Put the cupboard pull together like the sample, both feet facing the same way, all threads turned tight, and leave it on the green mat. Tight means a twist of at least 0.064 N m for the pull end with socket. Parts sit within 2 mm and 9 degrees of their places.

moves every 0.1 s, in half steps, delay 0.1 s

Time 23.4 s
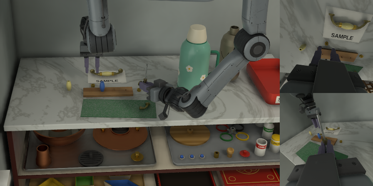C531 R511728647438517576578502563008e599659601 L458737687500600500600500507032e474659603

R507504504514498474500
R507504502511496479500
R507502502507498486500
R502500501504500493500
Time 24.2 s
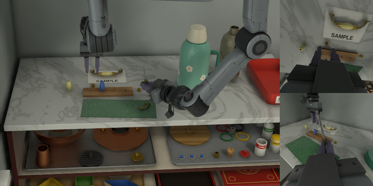C531 R513729648440521577575479563008e601659604 L458737687500600500600500507032e474659603

L501556496e524498519
L501564496e523496525
L502560499
L499548498
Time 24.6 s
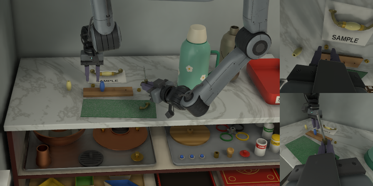C531 R513729648440521577575479563008e601659604 L458749686500600500600500507032e478659606

L501532498
L501514498
L500504500
hold
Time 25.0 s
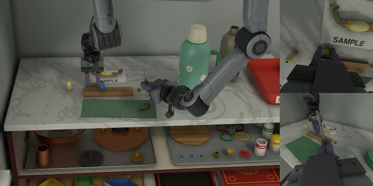C531 R513729648440521577575479563008e601658604 L458755686500600500600500507032e479658610

L500500500500500500480
hold
hold
hold
hold
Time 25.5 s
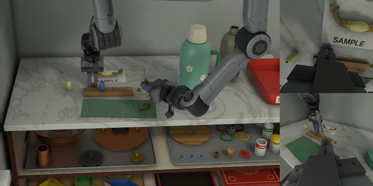C531 R513729648440521577575479563008e601658604 L458755686500600500600500507015e479658610

L498500501500500500495
hold
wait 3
L502470499
L503438497501500502500
